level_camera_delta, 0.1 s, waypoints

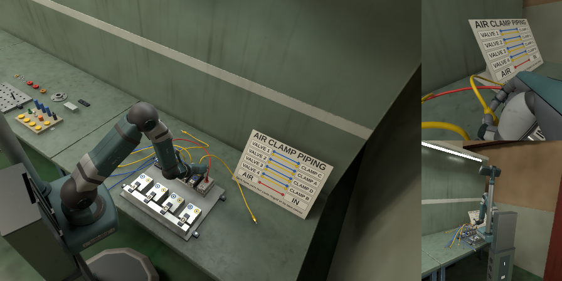R 38 1045 878, 10 71 69, 100 -5 -9, 2, tips 18 32 108, 19 54 109, 7 45 63. Base. Camera 1156, 6 70 72, 100 -9 0

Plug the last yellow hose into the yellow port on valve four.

R506508504514504495498t501511493i503487491m500500500 B501500500
